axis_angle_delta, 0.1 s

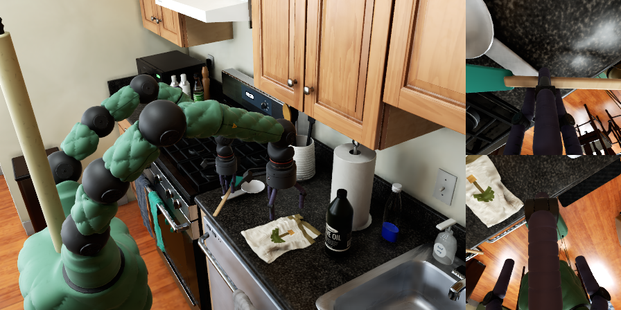R 558 -272 286, 0 0 -100, 0 -100 0, 102. L 615 192 71, 0 0 -100, -30 -95 0, 24. Camera -7 -1103 1027, 39 78 -49, 88 -48 -5

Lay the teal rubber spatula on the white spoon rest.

right position: 0.0 0.0 0.0; gripper: 10.2
left position: 1.6 1.0 -0.2; rotation: 0.01 -0.02 -1.00 11.5; gripper: 0.9
